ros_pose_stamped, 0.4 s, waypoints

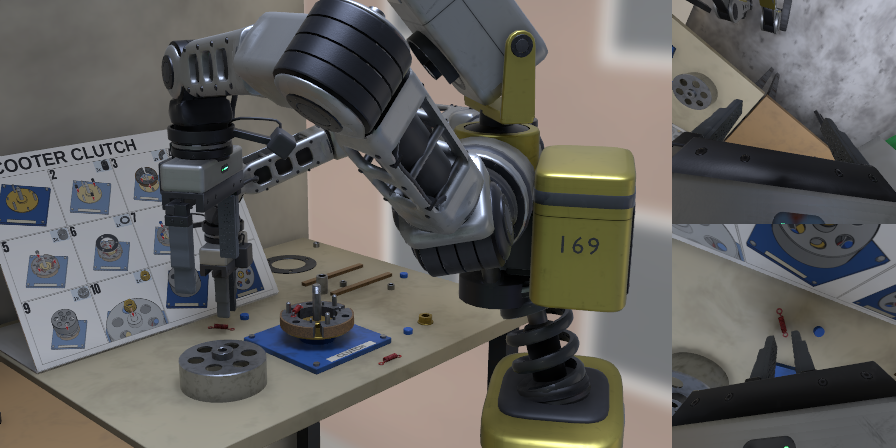R 509 -248 41, 0 0 -100, 4 -100 0, 22. L 319 248 297, 0 0 -100, 0 100 0, 110. Base. Camera -76 1138 618, 26 -92 -28, -96 -27 -1
right_pose: {position: {x: 0.5091, y: -0.2482, z: 0.0414}, orientation: {x: 1.000, y: 0.021, z: 0.001, w: 0.001}}
right_gripper: {position: 0.0219}
left_pose: {position: {x: 0.3187, y: 0.2477, z: 0.2965}, orientation: {x: 0.000, y: -1.000, z: 0.000, w: 0.000}}
left_gripper: {position: 0.1100}
base: {forward: 0.0000, left: 0.0000, turn_left: 0.000}

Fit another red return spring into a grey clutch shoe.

right_pose: {position: {x: 0.5111, y: -0.2489, z: 0.0156}, orientation: {x: 1.000, y: 0.021, z: -0.002, w: 0.001}}
base: {forward: -0.0002, left: 0.0000, turn_left: 0.000}
